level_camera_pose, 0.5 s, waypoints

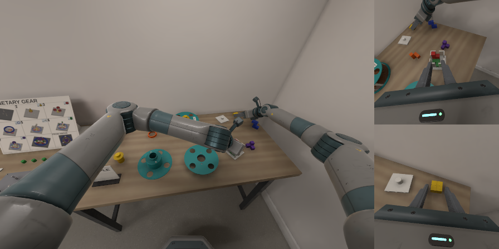R 395 579 767, -28 64 71, 93 0 37, 54. L 222 474 394, 49 71 50, 71 1 -70, 30. Base. Head 0 41. Camera 607, 0 66 75, 100 0 0
R599645442472564571593500537054 L555619348549571550571501430030 B500500500 E500500

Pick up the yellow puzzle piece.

R598647444472564571593500536054 L555619348549571550571500430030 E499500
